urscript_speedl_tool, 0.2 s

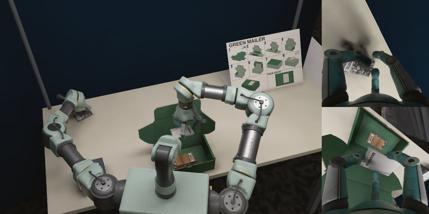R 53 1183 1048, 0 100 0, -96 0 -27, 59, tips 0 -36 146, 32 20 147, -34 20 146. L -498 1360 1404, -17 77 62, -19 -64 74, 9, tips 0 0 146, 16 -9 109, -16 -10 108. Base. Camera 1409, -3 70 71, 100 4 0

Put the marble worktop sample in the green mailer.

speedl(in_tool([0.000, -0.005, 0.266, 0.01, 0.00, 0.02]), a=5) # right
rq_move(176) # right
set_thumb([0.000, 0.000, 0.000]) # right
set_index([0.000, 0.000, 0.000]) # right
set_middle([0.000, 0.005, 0.004]) # right
speedl(in_tool([0.000, 0.000, 0.000, 0.00, 0.00, 0.00]), a=5) # left
rq_move(238) # left
set_thumb([0.000, 0.000, 0.000]) # left
set_index([0.000, 0.000, 0.000]) # left
set_middle([0.000, 0.000, 0.000]) # left
set_base([0.000, 0.000, 0.00])
